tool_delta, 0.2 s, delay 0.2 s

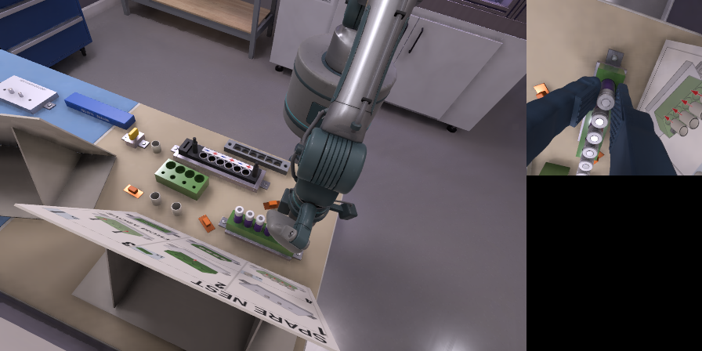R 134 529 252, 0 100 0, -36 0 -93, 17. Base. Camera 605, 11 79 61, 99 -14 0

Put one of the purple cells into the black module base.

R500500497500500500494 B500500500
